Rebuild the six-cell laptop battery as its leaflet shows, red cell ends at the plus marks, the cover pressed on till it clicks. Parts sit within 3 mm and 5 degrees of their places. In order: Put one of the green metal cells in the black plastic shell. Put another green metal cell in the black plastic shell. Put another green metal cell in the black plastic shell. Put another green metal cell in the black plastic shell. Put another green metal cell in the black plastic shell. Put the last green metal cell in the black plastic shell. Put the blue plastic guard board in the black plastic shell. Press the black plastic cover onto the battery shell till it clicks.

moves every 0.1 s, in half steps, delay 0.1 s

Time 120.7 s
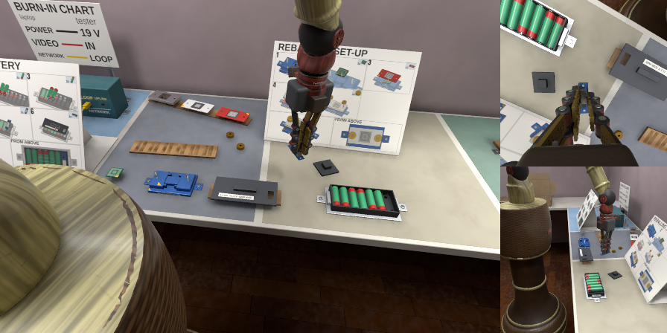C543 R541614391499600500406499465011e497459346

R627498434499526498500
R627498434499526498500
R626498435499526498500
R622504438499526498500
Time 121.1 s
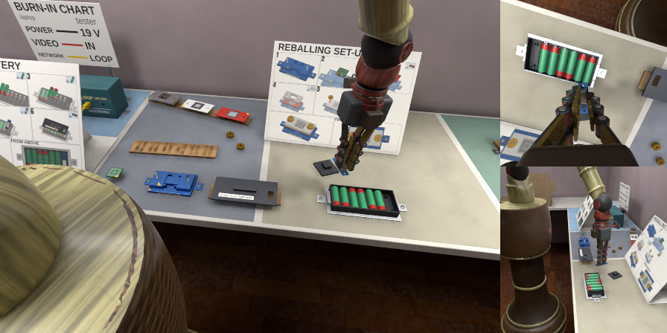C543 R568614378499600501401499483011e511465337

R617512440499528496500
R593532452499528496500
R563546466500526497500
R530546483499518498500
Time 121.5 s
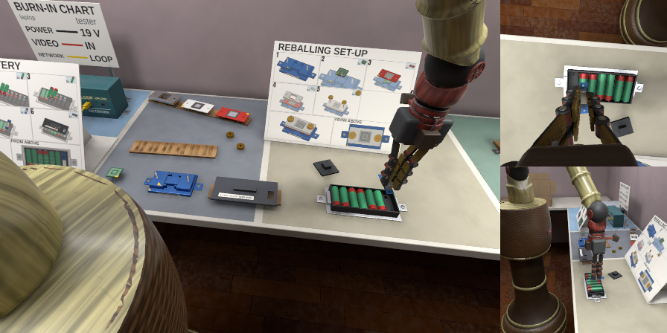C543 R590616367499600500400499500011e523475330

R512534493499512498500
R502516499500506497500
Re515508511
hold
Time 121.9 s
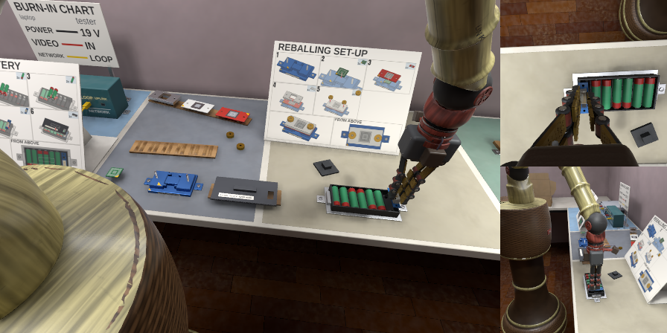C543 R596625364499600500401499512011e527483330

R496498498
hold
R497500500
R497506500497500500500
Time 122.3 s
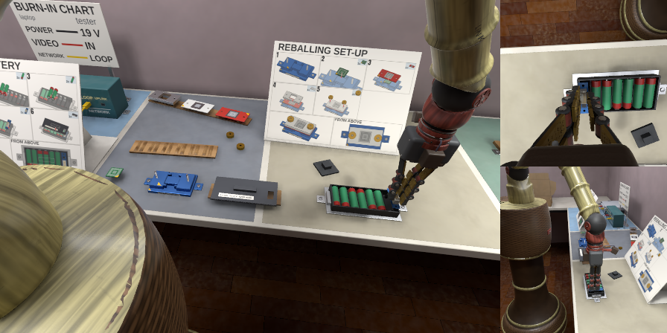C543 R596625363500600500401500512011e528482330

R496514501496498501500
R496518501496498501500
R497512500
R499508498
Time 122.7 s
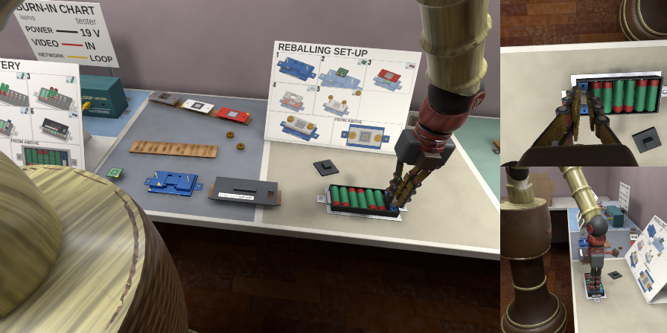C543 R596628364499600498401499511011e529485331

R497506497
hold
hold
R499500498500500500515
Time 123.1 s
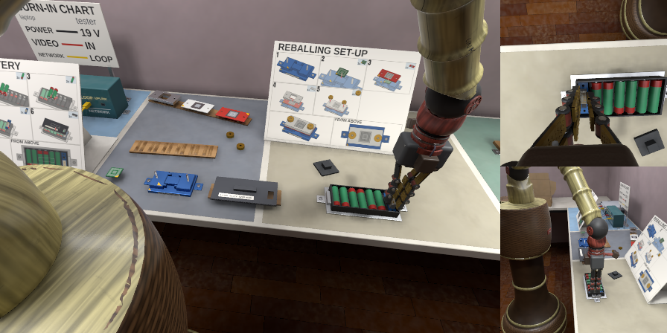C543 R596630364499600498401500511011e529486332

hold
hold
hold
hold
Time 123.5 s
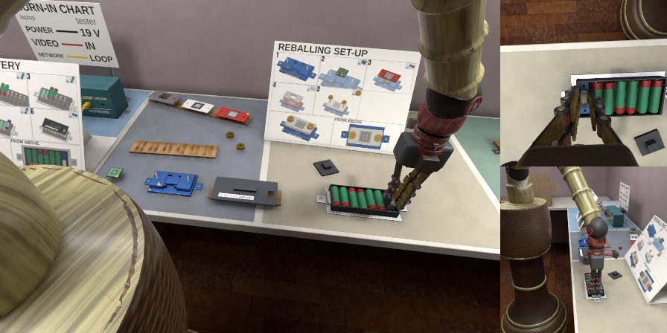C543 R596630364499600498401500511018e529486331

R496500498
hold
hold
R496480498
R492456499500498500500
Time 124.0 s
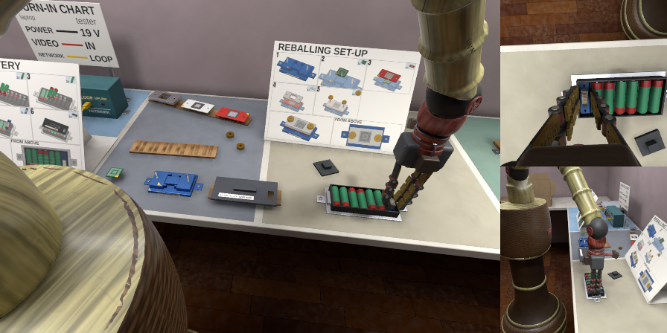C543 R596630364499600498401500512025e529486331

R474428500500488500500
R447418502500476500500
R420434506500464500500
R400460510498456501500
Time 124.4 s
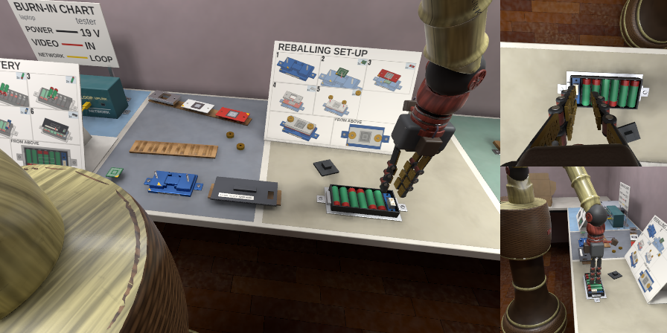C543 R591619364500600498400500503026e524475331

R388484512500452503500
R390492511500452503500
R388498509500452503500
R387498510501452502500
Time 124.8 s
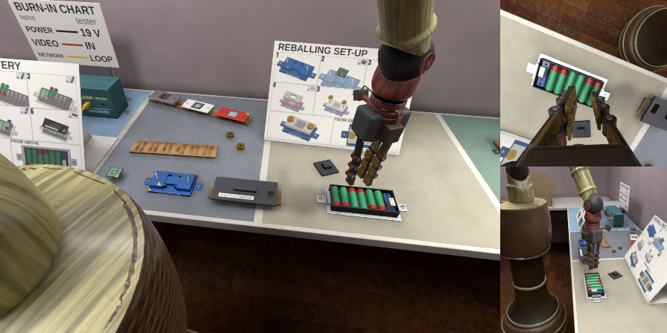C543 R570614367500600498404500471026e513462333

R387496510501452502500
R388494509501452502500
R388496509500452503500
R390498511500452503500
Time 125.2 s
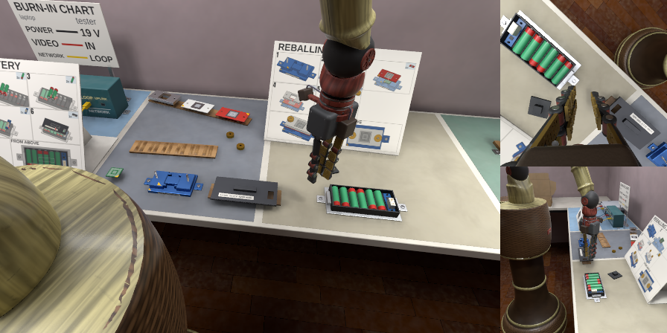C543 R544613370501600499423500436026e502455336

R388498512501454502500
R387498510501454502500
R390502508501452502500
R395512508500452503500
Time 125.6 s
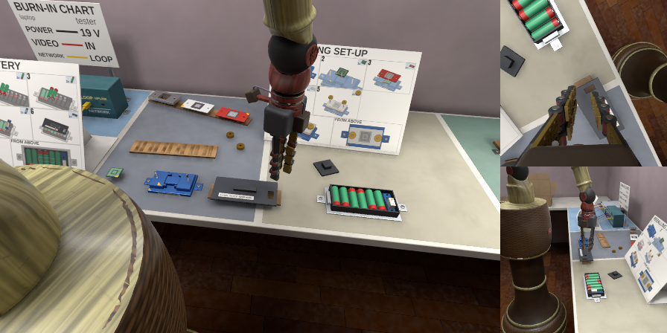C543 R521614372501600499449500414026e491450340

R418526508501452502500
R443536506501454502500
R470534501501464502500
R487526500501478502500
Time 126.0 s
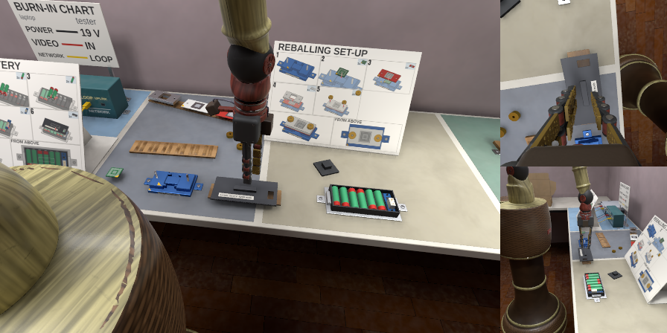C543 R506619374501600499477500403026e483451345

R496514498501490502500
hold
hold
hold
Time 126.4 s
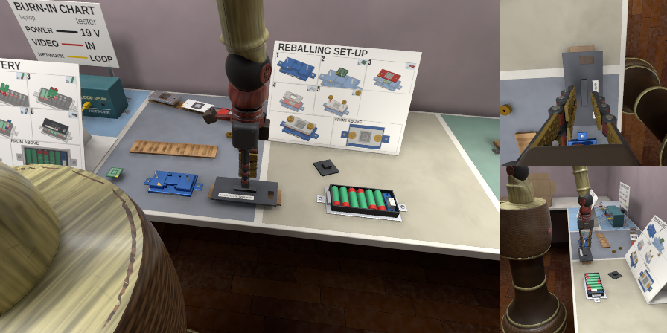C543 R505623374500600500488500401026e484454347

hold
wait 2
R497498500
hold
hold
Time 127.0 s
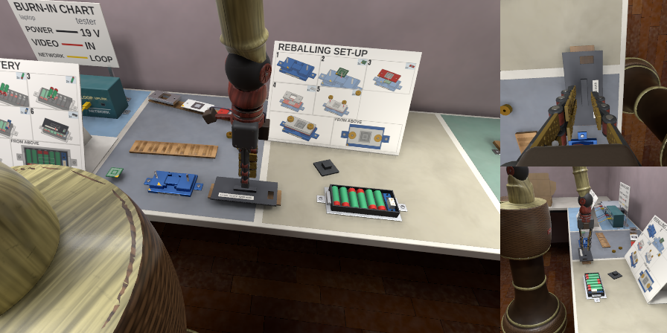C543 R504623374500600500487500401026e484454347

hold
R497514497
R495530497
R493538495
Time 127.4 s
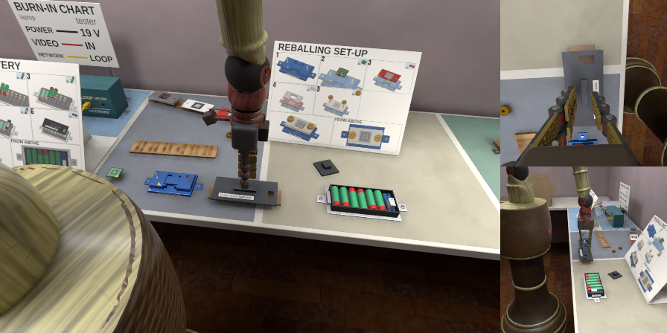C543 R504625374500600500487500401026e484455348

R497528500
R499516498
hold
hold
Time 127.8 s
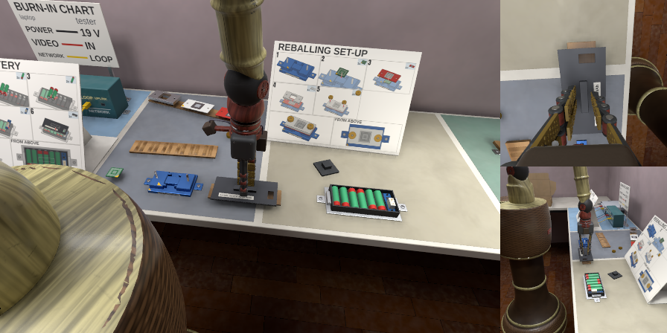C543 R504631374500600500487500401026e486460351

hold
R499498498500500500474
Re513498515
hold
hold
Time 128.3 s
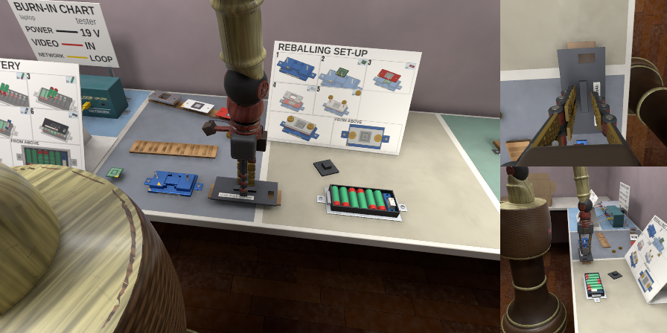C543 R504631374500600500487500401026e486460351

hold
hold
hold
R499496498
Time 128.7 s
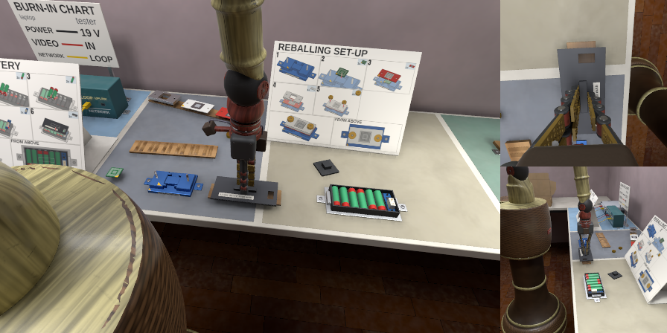C543 R504631374500600500487500401014e487460352

hold
hold
hold
hold
R500478497
